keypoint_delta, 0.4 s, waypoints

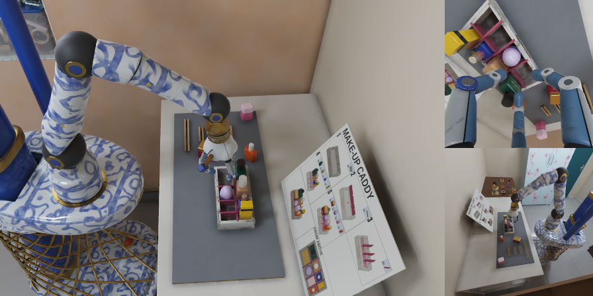R 20 926 718, 10 99 1, -49 4 87, 45, tips 0 -31 147, 26 15 146, -26 15 147. Base. Camera 1049, 1 76 65, 100 -2 0

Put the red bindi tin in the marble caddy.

R461510577475505499545490525i500500501m500500500 B500500500
